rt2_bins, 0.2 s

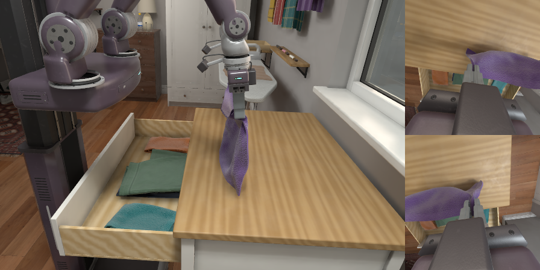R 478 -153 408, 14 1 -99, -1 -100 -1, 11. L 477 156 405, 13 -1 -99, 0 -100 1, 3. Base. Camera 398 -873 680, -2 90 -43, 100 4 3

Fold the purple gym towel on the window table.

0 142 128 119 129 126 128 240 142 128 119 128 128 128 255 128 128 128
